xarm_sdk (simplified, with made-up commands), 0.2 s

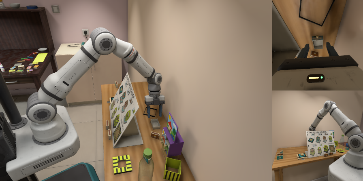R 609 -142 61, -13 -31 -94, 93 -36 -1, 60. Base. Camera 90 -715 734, 46 70 -55, 84 -54 3
arm.set_servo_cartesian([608.6, -141.6, 60.6, -179.4, 19.7, 68.8])
arm.set_gripper_position(467)
base.move(0.0, 0.0, 0.0)

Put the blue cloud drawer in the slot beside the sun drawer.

arm.set_servo_cartesian([605.5, -150.9, 40.4, -179.4, 19.7, 67.8])
base.move(-0.2, 0.0, 0.0)
